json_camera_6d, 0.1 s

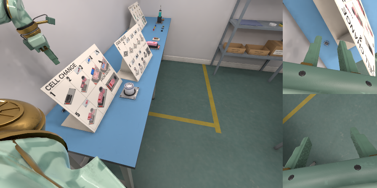R 510 20 330, 29 39 88, 77 44 -45, 74. L -387 -155 580, 19 61 77, 57 57 -59, 32. Base. Head 40 44. Camera 585, 0 -72 -69
{"right": {"position": [0.510, 0.020, 0.330], "rotation": [0.563, -0.808, 0.171, 0.774, 0.443, -0.452], "gripper": 0.074}, "left": {"position": [-0.387, -0.155, 0.580], "rotation": [0.797, -0.553, 0.241, 0.574, 0.571, -0.586], "gripper": 0.032}, "base": [0.000, 0.000, 0.000], "head": [0.699, 0.768]}

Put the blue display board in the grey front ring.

{"right": {"position": [0.511, 0.020, 0.330], "rotation": [0.563, -0.808, 0.172, 0.774, 0.443, -0.453], "gripper": 0.074}, "left": {"position": [-0.412, -0.113, 0.604], "rotation": [0.823, -0.483, 0.297, 0.556, 0.579, -0.597], "gripper": 0.032}, "base": [0.000, 0.000, -0.001], "head": [0.698, 0.768]}
